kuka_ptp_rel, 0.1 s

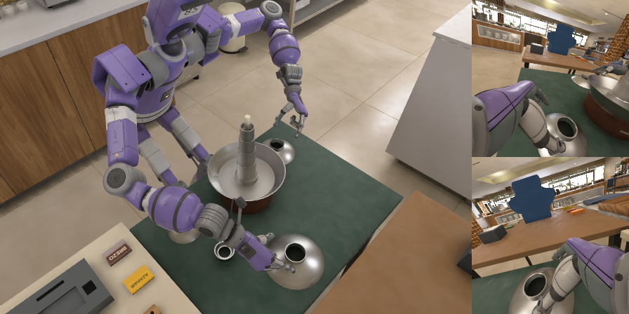R joints 89 42 -49 69 64 -37 57, 745 -234 87, 32 67 -67, 90 -43 0, 70, tips 15 -12 123, 15 101 125, 6 43 75, -10 40 67. L joints 107 84 -95 122 -87 16 -139, 471 192 83, -2 -73 -69, -100 3 0, 53, tips 15 0 124, 15 -93 125, 6 -44 74, -10 -40 66. Torso joints 296. Base. Camera 946 -652 977, -44 51 -74, 77 64 -1

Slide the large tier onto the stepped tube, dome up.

R: PTP_REL {A1 0.00, A2 -0.36, A3 -0.08, A4 -0.30, A5 -0.26, A6 0.14, A7 0.08}
R: GRIP(58.9)
R: SET_thumb({thumb_x 0.0, thumb_y 2.4, thumb_z 0.4})
R: SET_index({index_x 0.0, index_y -4.1, index_z 0.8})
